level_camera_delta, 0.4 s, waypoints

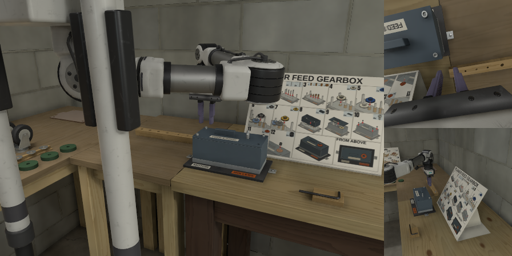R 48 287 980, 0 100 0, -92 0 38, 26. Base. Camera 399, 0 31 95, 100 1 0

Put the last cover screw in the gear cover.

R503519532501419500500 B500500500
